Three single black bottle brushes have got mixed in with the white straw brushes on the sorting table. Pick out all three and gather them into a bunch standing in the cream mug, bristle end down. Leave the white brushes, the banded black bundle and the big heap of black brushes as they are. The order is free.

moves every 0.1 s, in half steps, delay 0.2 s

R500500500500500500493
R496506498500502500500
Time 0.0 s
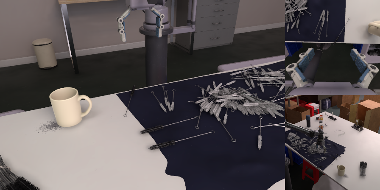C529 R500543422500600499406500465106

R491516492503504500470
R483532485506512501500
R475550482508522501460
R472568479510528502474
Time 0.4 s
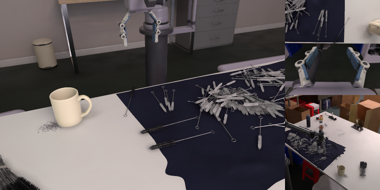C529 R498546421500600501406500467078

R472580479511532501462
R474586480511534501500
R475588482511532501500
R480586485511530501500
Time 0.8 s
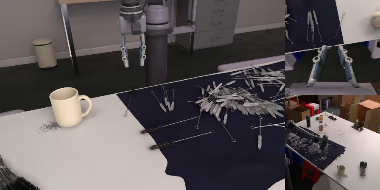C529 R492562416500600508401501489027

R486580489511528501500
R492564494508520501500
R496544498
R499524498500502500500
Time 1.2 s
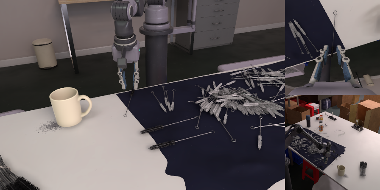C529 R488580413502599517401500511026

R499510498
hold
hold
R500498500500500500495
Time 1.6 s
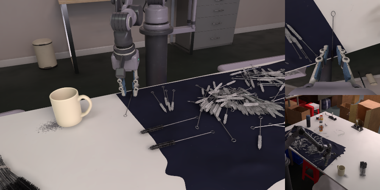C529 R488585413503598517401500513026

R500502500
R500506500500500500494
R500510500
R500512500
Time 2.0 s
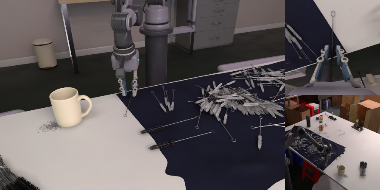C529 R488585413503598517401500513018

R500512500501500502500
R500512500
R500512500
R500510500
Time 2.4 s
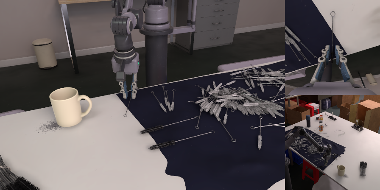C529 R488588413502598518401500513016

R500510500
R500512500
R500512500
R500510500
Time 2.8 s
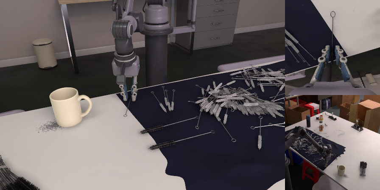C529 R488590413502598518401500513016

R500500500
hold
hold
hold
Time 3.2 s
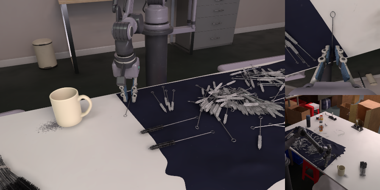C529 R488591413502598518401499513016

hold
hold
R500500500500500500484
hold
hold
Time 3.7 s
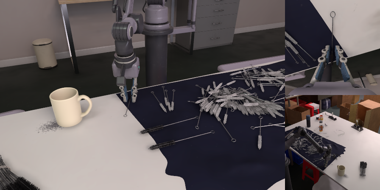C529 R488591413502598518401500513016

hold
hold
hold
R499488498
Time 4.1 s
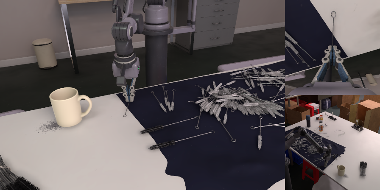C529 R488591413502598518401499513000

R496472495496502501500
R486450489488504507500
R474434480482506512500
R466428474476508515500
R462428469471510518500
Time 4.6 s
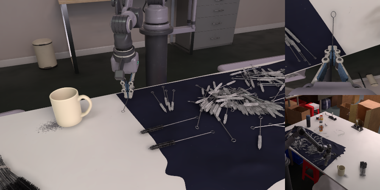C529 R486585412500599514401498514000

R458430464470510520500
R456432461471510521500
R453434458471510521500
R452436457470510520500
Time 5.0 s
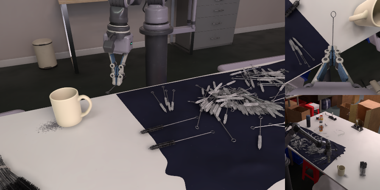C529 R478569405488599494403489522000

R451440455471510518500
R451444455471510518500
R452448457470510520500
R453452458470510520500
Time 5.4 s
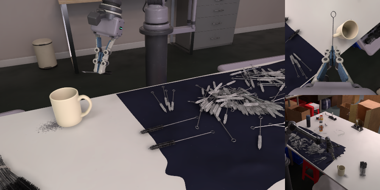C529 R468555396473593475407481533000

R454458460471510521500
R457462463471510521500
R461468468470510520500
R463474471471510518500
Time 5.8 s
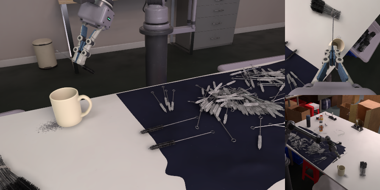C529 R458544387458581459413477544000

R467482475472510520500
R472488482472510520500
R477498488471508518500
R480506491474508516500
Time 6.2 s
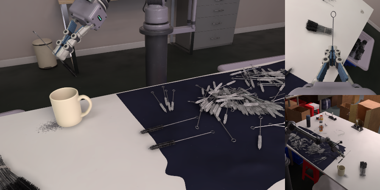C529 R449538380444563447421476556000

R482512494482506512500
R486516496491504508500
R492512499497502503500
hold
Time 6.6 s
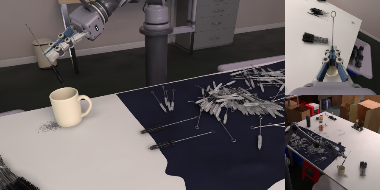C529 R445539378434545440427478564000

hold
hold
R501512502
R502528506
R502550512
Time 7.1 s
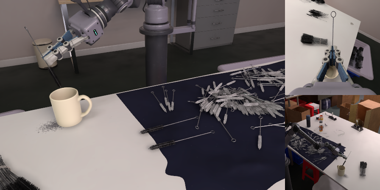C529 R444540378433544440427478565000

R502568519
R502576522
R504576520
R503560516
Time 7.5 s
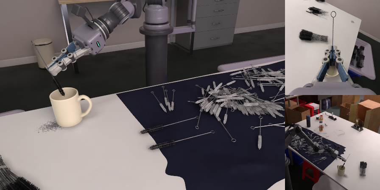C529 R444551380433543440427478565000

R500542510
R501528507
R501520504
R501510502
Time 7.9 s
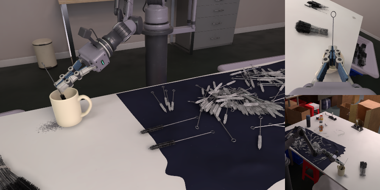C529 R445564384433543440427478565000

hold
R501500502
hold
R500500500500500500512
hold
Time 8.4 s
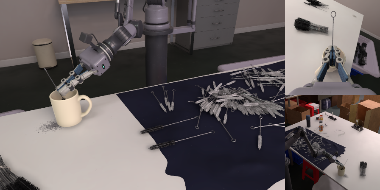C529 R445567385433544440427478565000

hold
hold
R501500502
R512496506
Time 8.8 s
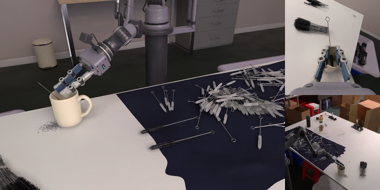C529 R445567385433544440427478565018

R526492510502502496500
R543492509506508488500
R556494506511514478503
R568498501511516473500
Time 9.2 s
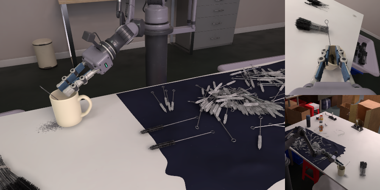C529 R448566386433545441427478565018

R574502496513516471503
R581508491514516470500
R586510489513516469500
R592514487512516470500
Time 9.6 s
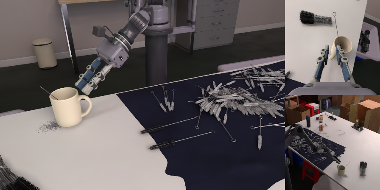C529 R462565386437561452432486572022

R595518487512516470503
R597522486514516470500
R595524487514516470500
R594528485513516469500
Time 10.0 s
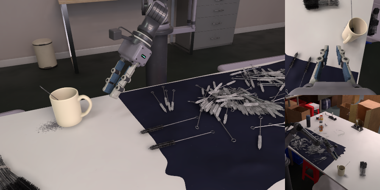C529 R482568383448579466439494579025

R590530486513516469500
R584532489513518469500
R578534491512516470500
R571540492511514473500
